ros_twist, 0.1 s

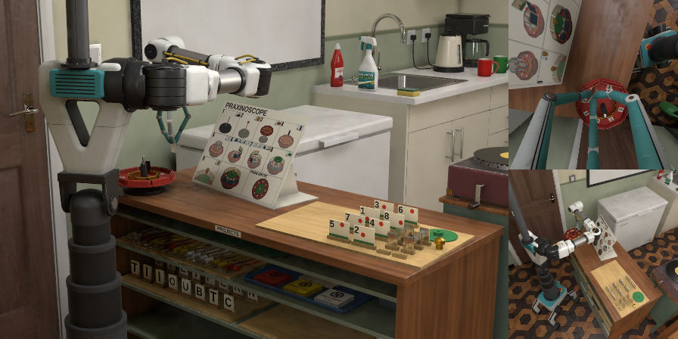R 577 -22 992, -1 0 -100, -67 74 0, 0, tips 0 -9 199, 5 3 198, -4 3 199. Base. Camera -1827 -902 1543, 94 24 -25, 24 -97 0

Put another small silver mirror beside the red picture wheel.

twist: {linear: {x: 0.059, y: 0.162, z: -0.121}, angular: {x: -0.02, y: 0.00, z: 0.59}}
gripper: {position: 0.001}
thumb: {thumb_x: 0.000, thumb_y: 0.000, thumb_z: 0.000}
index: {index_x: 0.000, index_y: 0.000, index_z: 0.000}
middle: {middle_x: 0.000, middle_y: 0.000, middle_z: 0.000}
cmd_vel: {linear: {x: 0.000, y: 0.000}, angular: {z: 0.00}}
